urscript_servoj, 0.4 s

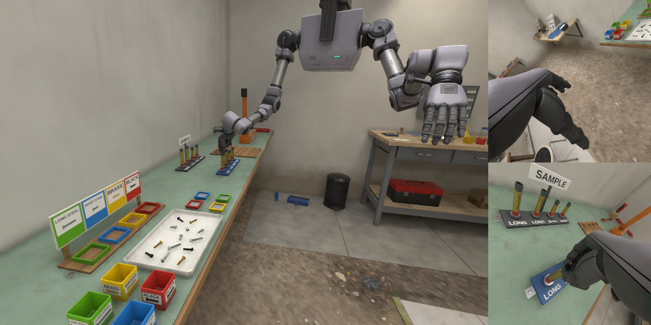R joints 10 7 66 -23 -99 127, 374 -427 114, 0 0 -100, -62 -78 0, 9, tips 14 36 124, 22 62 125, 5 57 124, -12 43 55, -28 40 51. L joints 25 25 91 25 -79 1, 592 425 353, 0 0 -100, -100 0 0, 96, tips 15 12 123, 26 -105 124, 5 -106 125, -16 -106 122, -40 -102 103. Torso joints 717. Base. Camera 1376 327 464, -81 -50 -31, -53 85 2
servoj([0.1781, 0.1173, 1.1584, -0.4015, -1.7312, 2.2110]) # right
rq_move(231) # right
set_thumb([0.014, 0.036, 0.124]) # right
set_index([0.022, 0.062, 0.125]) # right
set_middle([0.005, 0.057, 0.124]) # right
set_ring([-0.012, 0.043, 0.055]) # right
set_little([-0.028, 0.040, 0.051]) # right
servoj([0.4283, 0.4337, 1.5949, 0.4318, -1.3751, 0.0105]) # left
rq_move(0) # left
set_thumb([0.015, 0.012, 0.123]) # left
set_index([0.026, -0.105, 0.124]) # left
set_middle([0.005, -0.106, 0.125]) # left
set_ring([-0.016, -0.106, 0.122]) # left
set_little([-0.040, -0.102, 0.103]) # left
set_torso([0.717])
set_base([0.000, 0.000, 0.0000])

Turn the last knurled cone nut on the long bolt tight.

servoj([0.2190, 0.1254, 1.1134, -0.3508, -1.7781, 2.3078]) # right
rq_move(255) # right
set_thumb([0.022, 0.058, 0.114]) # right
set_index([0.021, 0.046, 0.119]) # right
set_middle([0.005, 0.050, 0.121]) # right
set_little([-0.027, 0.040, 0.051]) # right
